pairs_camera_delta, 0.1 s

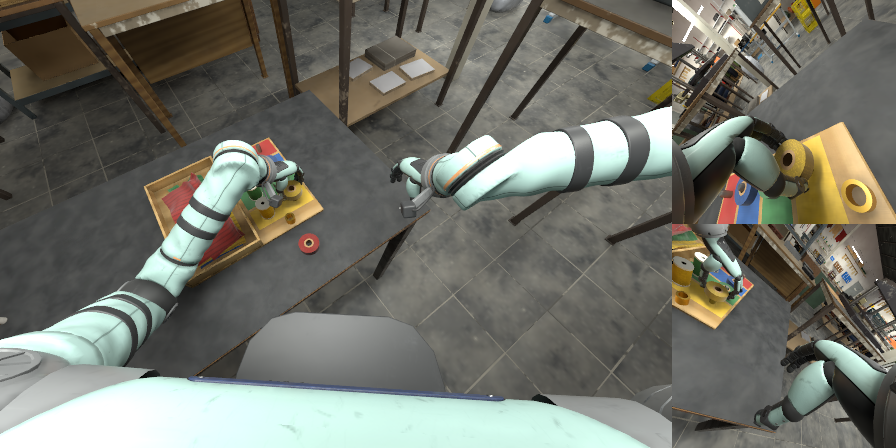R 137 -63 500, 1 44 90, -27 -86 43, 65, tips 13 0 105, 18 78 106, 4 78 106. L -114 -91 630, 1 45 90, -54 75 -37, 45, tips 13 -9 104, 18 -67 105, 3 -66 105. Base. Camera 582, -1 -44 -90

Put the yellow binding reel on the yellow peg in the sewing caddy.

R: position x=+0 y=+0 z=+0 grip=+1 thumb thumb_x=+0 thumb_y=-1 thumb_z=+0 index index_x=+0 index_y=+0 index_z=+0 middle middle_x=+0 middle_y=+0 middle_z=+0 | L: position x=-1 y=+0 z=+0 grip=-15 thumb thumb_x=+1 thumb_y=-18 thumb_z=-3 index index_x=-1 index_y=+11 index_z=-2 middle middle_x=+0 middle_y=+7 middle_z=-2 | base forward=+0 left=+0 turn_left=+0.0
